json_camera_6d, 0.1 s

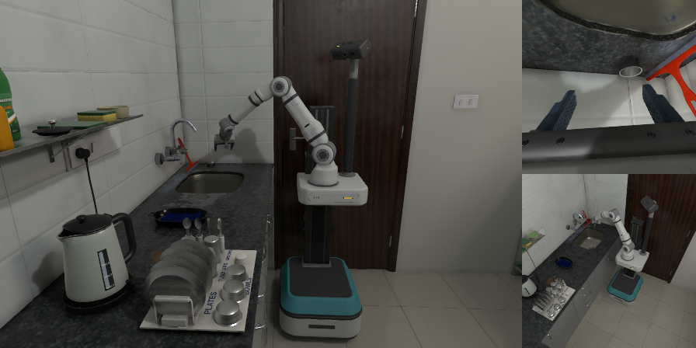R -229 -157 1987, -18 49 85, -96 9 -25, 86. Base. Camera 1419, -2 -96 -29
{"arm": {"position": [-0.229, -0.157, 1.987], "rotation": [0.204, 0.866, -0.457, -0.963, 0.093, -0.254], "gripper": 0.086}, "base": [0.000, 0.000, 0.000]}

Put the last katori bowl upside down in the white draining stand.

{"arm": {"position": [-0.263, -0.141, 2.037], "rotation": [0.204, 0.868, -0.453, -0.962, 0.091, -0.258], "gripper": 0.086}, "base": [0.000, 0.000, 0.000]}
